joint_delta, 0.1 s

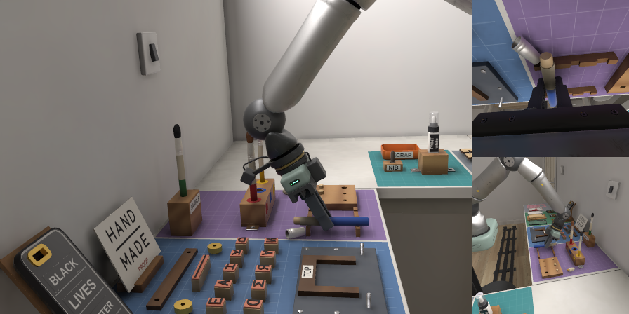R joints 26 49 16 98 -20 64 1, 457 -136 25, -47 0 -88, -1 -100 0, 15. Torso joints 518. Base. Camera 442 718 374, 20 -95 -25, -98 -19 -7

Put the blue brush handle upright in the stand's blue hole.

R513457507519509488493485 B500500500
